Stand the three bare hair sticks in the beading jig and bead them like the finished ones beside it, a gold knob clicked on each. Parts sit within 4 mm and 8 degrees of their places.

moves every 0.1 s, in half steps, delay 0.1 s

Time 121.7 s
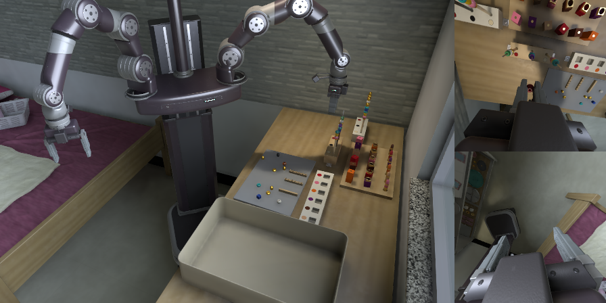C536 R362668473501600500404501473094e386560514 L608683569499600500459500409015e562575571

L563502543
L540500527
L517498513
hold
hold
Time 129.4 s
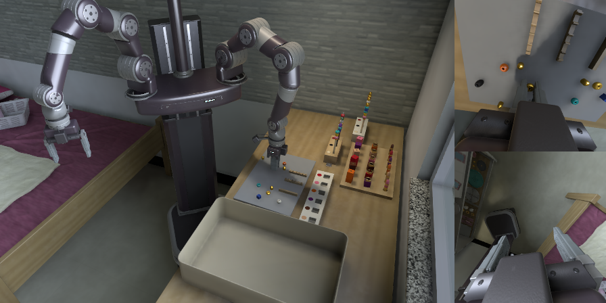C536 R362668472501600500404501473094e386560514 L543731532500600500459500409016e547605528

L566422529
L579428534
L585432536
L583434534
Re500502500 L583432534e520444553
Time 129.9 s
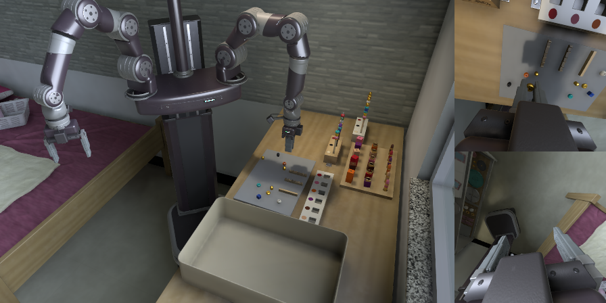C536 R362668473501600500404501473094e386560514 L560712539500600500459500409016e553585543

L585430536
L583434538
L585434538
L585432536
L585436536
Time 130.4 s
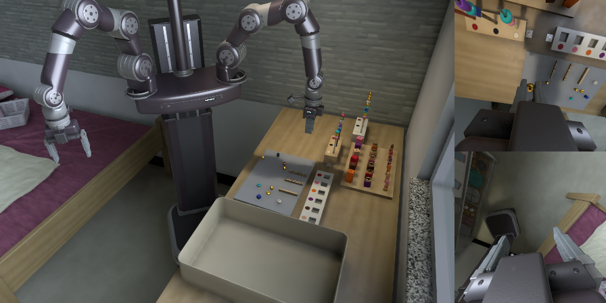C536 R362668473501600500404501473094e386560514 L581695548500600500459500409016e556573556

L589448537
L593464541
L600480543
L595494541
L577502532
